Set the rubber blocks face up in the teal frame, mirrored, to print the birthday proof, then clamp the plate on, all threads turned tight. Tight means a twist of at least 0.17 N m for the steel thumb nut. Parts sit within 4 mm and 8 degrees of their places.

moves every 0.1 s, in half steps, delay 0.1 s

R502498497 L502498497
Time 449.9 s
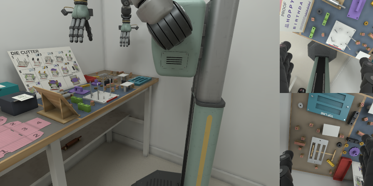C520 R475523596499600500483500402126t500425645i523574647m500574647r477574647e545437568 L432509472500600500518500598126t500576645i523426647m500426647r477426647e468430402

R502494497 L502494497
R502482497e494486501 L502482497e499486504
R501466498e494468501 L502468497e498470503
R502452497e494458501 L502456497e499458504
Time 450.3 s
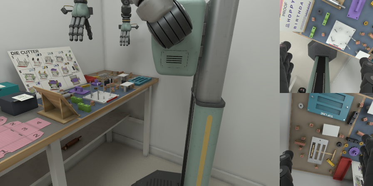C520 R475521596500600500483500402126t500425645i523574647m500574647r477574647e545436567 L432506472500600500518500598126t500576645i523426647m500426647r477426647e468429402

R502446497e495454496 L502448497e504456508
R502448497e495456496 L502448497e504458508
R502454497e494460498 L502456497e501460506
R501458498e494462501 L501460498e499462504
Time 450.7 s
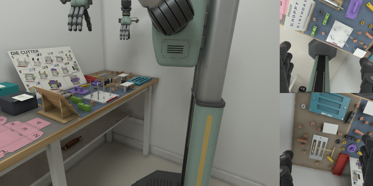C520 R475510596499600500483500402126t500425645i523574647m500574647r477574647e545426567 L432496472500600500518500598126t500576645i523426647m500426647r477426647e469419403

R501460498e493462502 L501462498e496462505
R502458497e496460502 L502458497e499460504
R502458497e494460501 L502458497e499460504
R502456497e494458501 L502456497e499460504
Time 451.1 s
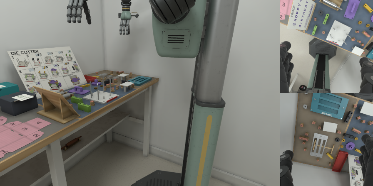C520 R475501596499600500483500402126t500425645i523574647m500574647r477574647e545418567 L432487472500600500518500598126t500576645i523426647m500426647r477426647e469411403

R502464497e495462504 L502466497e493464502
R502478497e495474506 L502480497e492474501
L502492497
hold
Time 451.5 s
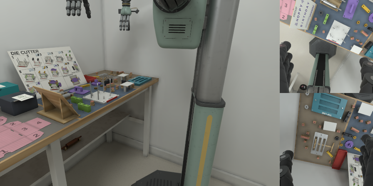C520 R475495596499600500483500402126t500425645i523574647m500574647r477574647e545410568 L432481472500600500518500598126t500576645i523426647m500426647r477426647e468403402

hold
hold
hold
B500502498
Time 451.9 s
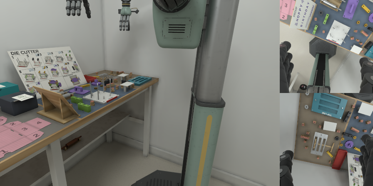C520 R475496596499600500483500402126t500425645i523574647m500574647r477574647e545410568 L432481472500600500518500598126t500576645i523426647m500426647r477426647e468402402

B499507490
B497516478
B495525465
B494534454
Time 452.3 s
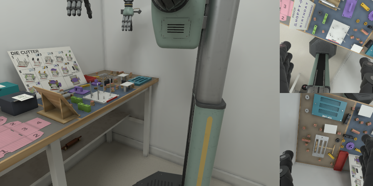C520 R482496595500600499478499402126t500425645i523574647m500574647r477574647e549410564 L433481474500600500522500597126t500576645i523426647m500426647r477426647e467402402

B494540445
B493546437
B493550431
B493554426
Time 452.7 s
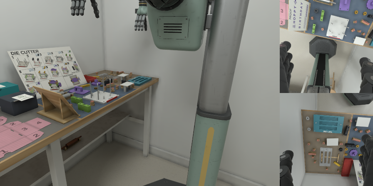C520 R509495585499600500462500408126t500425645i523574647m500574647r477574647e568409546 L440481474500600500539500592126t500576645i523426647m500426647r477426647e460402398

B493556423
B493555424
B493554425
B493550430
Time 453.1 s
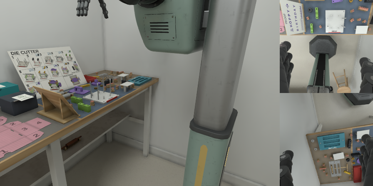C520 R537496570499600500444499417126t500425645i523574647m500574647r477574647e589410515 L447481474500600500557500582126t500576645i523426647m500426647r477426647e451402396

B494546436
B494540444
B495533453
B496526464
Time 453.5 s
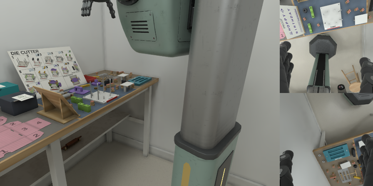C520 R562495547499600500428500431126t500425645i523574647m500574647r477574647e601410486 L454481473500600500573500568126t500576645i523426647m500426647r477426647e443402397

B497518475
B498508488
hold
hold
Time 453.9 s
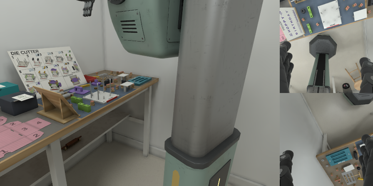C520 R569495540499600500423500436126t500425645i523574647m500574647r477574647e604410474 L456481472500600500577500564126t500576645i523426647m500426647r477426647e439402397

hold
hold
hold
hold
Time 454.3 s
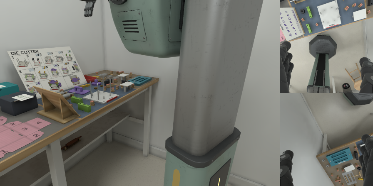C520 R569496541499600500423499436126t500425645i523574647m500574647r477574647e605410474 L457481473500600500577500564126t500576645i523426647m500426647r477426647e439402397

hold
hold
hold
hold
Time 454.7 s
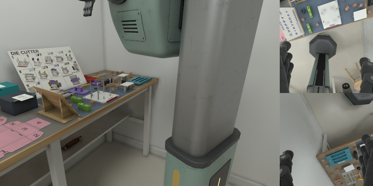C520 R569496540499600500423500436126t500425645i523574647m500574647r477574647e604410474 L456481473500600500577500564126t500576645i523426647m500426647r477426647e439402397

hold
R496498492499500502500
R493502492499500504500
R490508493497502508500
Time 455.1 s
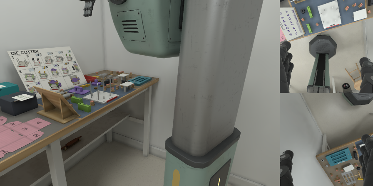C520 R568496540499600499423499436126t500425645i523574647m500574647r477574647e605410474 L456481473500600500577500564126t500576645i523426647m500426647r477426647e439402397

R486514492493502510500
R481516489491502513500
R477518488491504516500e521534518
R473520486490504520500e527544520
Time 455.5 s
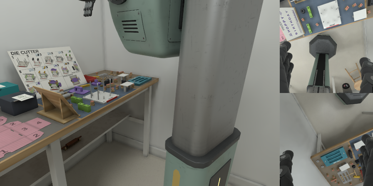C520 R565499539490599494423489437126t500425645i523574647m500574647r477574647e607413475 L456481473500600500577500564126t500576645i523426647m500426647r477426647e439402397

R469522482486504522500e525546520
R465524480485504524500e524550522
R461524479484504525500e522554524
R456522478482504529500e525562523
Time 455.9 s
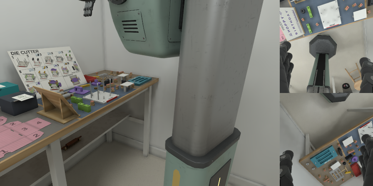C520 R557504535473595485425470442126t500425645i523574647m500574647r477574647e613423479 L456481473500600500577500564126t500576645i523426647m500426647r477426647e439402397

R453520476480504530500e526570522
R450518473479506532500e525576520
R448514472477506535500e520580520
R448512472474504536500e519584519
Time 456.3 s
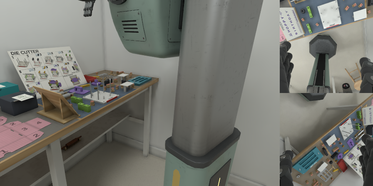C520 R546509531452583473433445451126t500425645i523574647m500574647r477574647e619438483 L456481473500600500577500564126t500576645i523426647m500426647r477426647e439402397

R450516471473502537500e514590518
R460534473473502537500e509598514
R479568477474502536500e506602509
R502616484479504532500e503608502
